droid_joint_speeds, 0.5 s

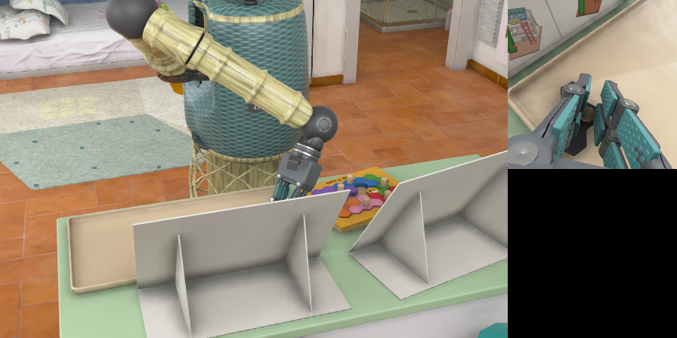R joints 123 14 54 110 87 83 138, 719 -26 51, 39 -46 -80, -76 -65 0, 15. Torso joints 413. Camera 1956 -236 853, -87 11 -47, 13 99 -2

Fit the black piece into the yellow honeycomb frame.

[0.07, 0.03, 0.05, 0.03, 0.01, -0.02, -0.14, 0.87, 0.000]
